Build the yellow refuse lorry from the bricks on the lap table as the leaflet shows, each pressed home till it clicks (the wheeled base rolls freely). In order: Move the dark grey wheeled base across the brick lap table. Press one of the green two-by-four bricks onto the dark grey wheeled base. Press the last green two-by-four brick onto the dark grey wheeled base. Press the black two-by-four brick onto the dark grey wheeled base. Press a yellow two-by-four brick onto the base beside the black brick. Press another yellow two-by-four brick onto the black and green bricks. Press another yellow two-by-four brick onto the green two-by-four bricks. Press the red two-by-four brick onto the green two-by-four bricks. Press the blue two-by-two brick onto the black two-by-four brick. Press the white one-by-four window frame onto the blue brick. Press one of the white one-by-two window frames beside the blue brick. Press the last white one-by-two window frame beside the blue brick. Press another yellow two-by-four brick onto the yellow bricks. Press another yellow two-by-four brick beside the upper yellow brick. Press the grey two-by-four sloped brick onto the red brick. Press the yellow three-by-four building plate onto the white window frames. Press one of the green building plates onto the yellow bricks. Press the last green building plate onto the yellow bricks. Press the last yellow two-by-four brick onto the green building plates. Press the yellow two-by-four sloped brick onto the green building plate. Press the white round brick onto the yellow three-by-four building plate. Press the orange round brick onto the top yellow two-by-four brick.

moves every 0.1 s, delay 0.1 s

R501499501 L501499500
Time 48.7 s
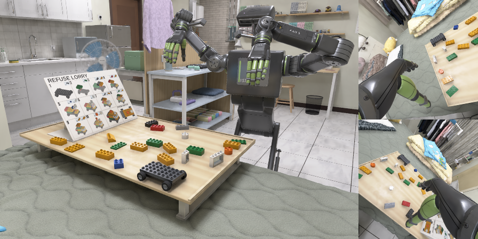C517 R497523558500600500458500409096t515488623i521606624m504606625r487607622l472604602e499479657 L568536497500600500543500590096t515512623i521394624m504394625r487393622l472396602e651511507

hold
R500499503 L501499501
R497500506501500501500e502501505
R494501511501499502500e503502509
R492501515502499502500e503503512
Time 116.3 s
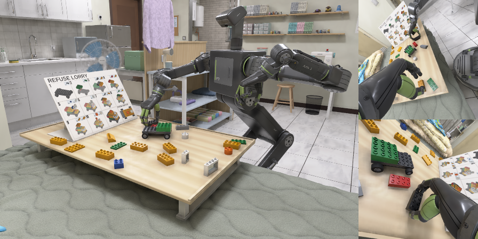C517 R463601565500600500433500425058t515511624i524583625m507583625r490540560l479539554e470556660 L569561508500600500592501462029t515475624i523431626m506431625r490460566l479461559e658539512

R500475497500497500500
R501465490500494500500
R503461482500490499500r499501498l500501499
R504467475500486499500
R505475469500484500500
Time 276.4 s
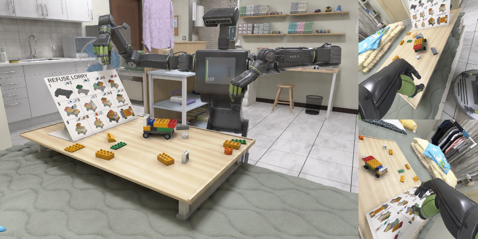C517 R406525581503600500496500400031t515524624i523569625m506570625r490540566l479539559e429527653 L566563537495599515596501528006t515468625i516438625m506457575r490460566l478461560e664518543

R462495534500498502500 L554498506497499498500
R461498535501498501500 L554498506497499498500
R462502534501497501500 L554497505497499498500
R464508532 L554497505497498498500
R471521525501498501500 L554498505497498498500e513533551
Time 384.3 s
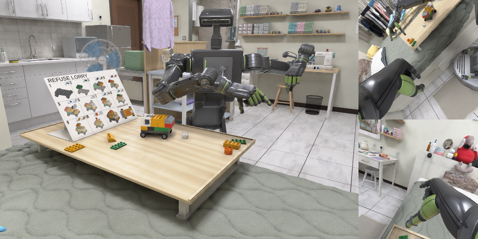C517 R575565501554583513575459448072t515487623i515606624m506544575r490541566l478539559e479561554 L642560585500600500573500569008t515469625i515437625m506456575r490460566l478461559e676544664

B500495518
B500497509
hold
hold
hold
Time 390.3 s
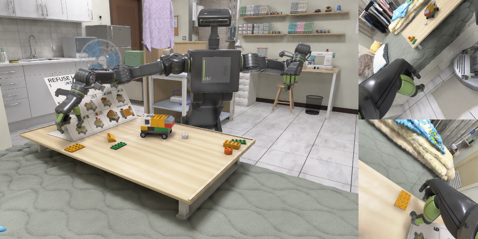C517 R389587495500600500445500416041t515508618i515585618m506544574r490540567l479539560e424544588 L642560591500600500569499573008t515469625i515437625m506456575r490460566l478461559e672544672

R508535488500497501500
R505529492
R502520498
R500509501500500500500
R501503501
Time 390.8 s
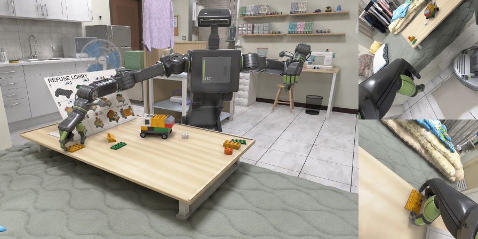C517 R392603491500600500448499414041t515508618i515585618m506544574r490540567l479539560e428550584 L642560591500600500569499573008t515469625i515437625m506456575r490460566l478461559e672544672

Rt500499500
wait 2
R500501500
R500500500t501501497i501496493
Rt501504493i501495493
Rt500505493i500495493
Rt500505493i500495495
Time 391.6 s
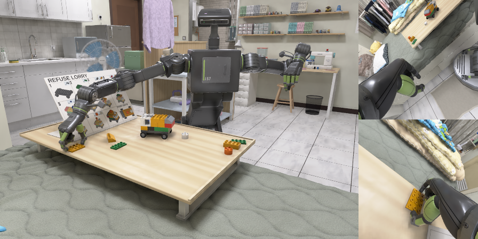C517 R392603491500600500448500414037t516510614i515582613m506544574r490540567l479539560e428551584 L642560591500600500569499573008t515469625i515437625m506456575r490460566l478461559e672544672

Rt499503501i500496500r500500499
Rt500505502i501492500m500500498r500500497l500500498
Rt500507500i501490498m500500497
Rt501509498m500500497r500500497l501500497
Rt500510497i501491497m500500497r500500497
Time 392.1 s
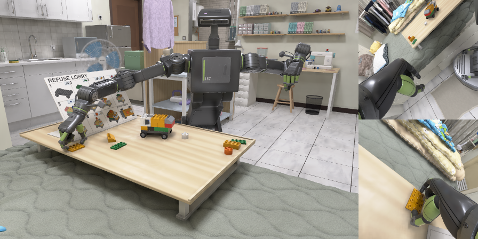C517 R392603491500600500448500414036t515511612i515581611m506544572r490540564l478539558e428551584 L642560591500600500569499573008t515469625i515437625m506456575r490460566l478461559e672544672

Rt500512498m500500497l501501498
Ri502490498m500500497r500501498l500501498
Rt500512498i502488497r500501498
R501498500t500513498m500500498l500501498
R501497500t500514497i501487496r500501498
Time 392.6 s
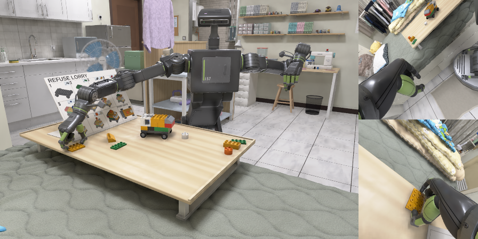C517 R392603491500600500448500414036t516512611i516581610m506544568r490541561l479540555e428551584 L642560591500600500569499573008t515469625i515437625m506456575r490460566l478461559e672544672

R500497500
R500497500t501516497i502486496m500501499l500500499
R501496500
R501495500t500517496i502484495m500500499r499501499
R500494500
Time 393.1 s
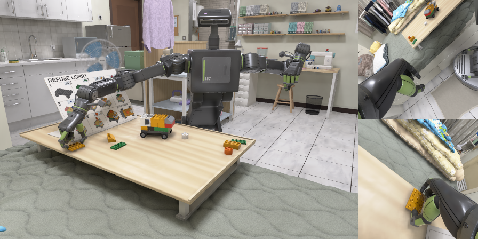C517 R392602491500600500448500414036t516512611i515581610m506544566r490542559l478541553e428550584 L642560591500600500569499573008t515469625i515437625m506456575r490460566l478461559e672544672

R500491500t501519496i503483495m500500498r500501499l500500499
R500482500
R500471500t501520495i503481494r500500498l500501499
R501458500
R501449500
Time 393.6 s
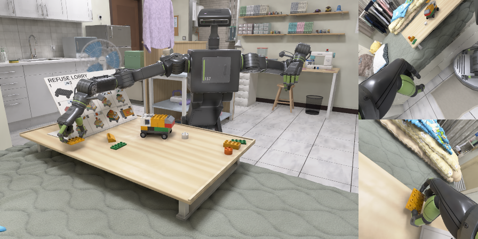C517 R392594491500600500448500414036t516512611i516581610m506545564r490543557l478541552e427548584 L642560591500600500569499573008t515469625i515437625m506456575r490460566l478461559e672544672

R501445500
R501446500
R501448500t501521495m500501499r500501499l500500499
R501452500
R501463500e504481491
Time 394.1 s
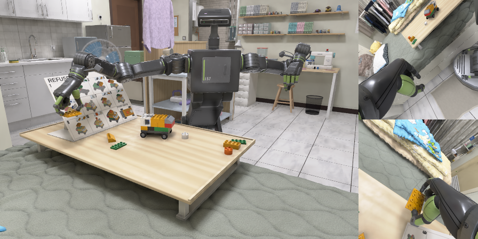C517 R392566491500600500448500414036t516512611i516581610m506545564r490543556l478542551e427538581 L642560591500600500569499573008t515469625i515437625m506456575r490460566l478461559e672544672

R501474500
R501487500
R501496499
hold
R500499500
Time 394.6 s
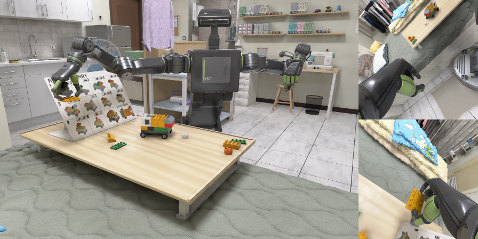C517 R392554491500600500448500414037t516512611i516581610m506545563r490543556l478542551e429532578 L642560591500600500569499573008t515469625i515437625m506456575r490460566l478461559e672544672

B501501499
B505507490
B514519475
B523531458
B529539447
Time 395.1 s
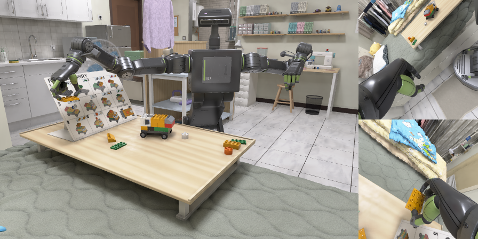C517 R389554495500600500445500416037t516512611i516581610m506545563r490543556l478542551e431532580 L643560586501600500571499570008t515469625i515437625m506456575r490460566l478461559e677544665

B531541444
B529538448
R496502501500500499500 B523531457
B515520472
hold
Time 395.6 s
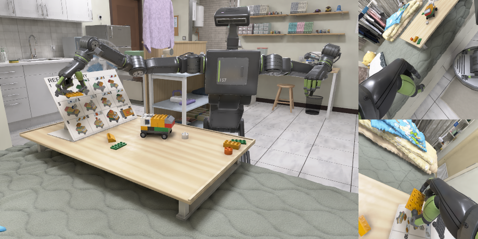C517 R388553512499600500430500428037t516512611i516581610m506545563r490543556l478542551e443532589 L654561553500600501584500555008t515469625i515437625m506456575r490460566l478461559e701544626

hold
hold
hold
R503498498
hold
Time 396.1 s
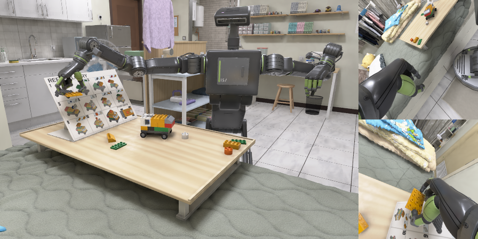C517 R386554515500600500429500430037t516512611i516581610m506545563r490543556l478542551e444532590 L653560551501600500584499554008t515469625i515437625m506456575r490460566l478461559e703544622

hold
hold
R509493503500498500500
R519487504500496500500
R532491507500493499500
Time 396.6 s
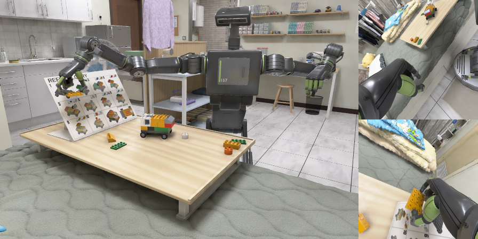C517 R387553515500600500429500429037t516512611i516581610m506545563r490543556l478542551e443533591 L654560550501600500584499554008t515469625i515437625m506456575r490460566l478461559e703544622

R543499509500491499500
R547506511500490499500
R547511511500490498500
R548513510500490498500
R548513510501490498500
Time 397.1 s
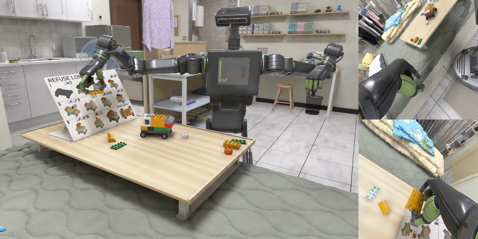C517 R410554520501600500442500418037t516512611i516581610m506545563r490543556l478542551e439536607 L654560550500600500584499554008t515469625i515437625m506456575r490460566l478461559e703544622

R548513509501490498500
R547514509501489498500
R547514509500489498500
R547514509500490498500
R547515509501490499500
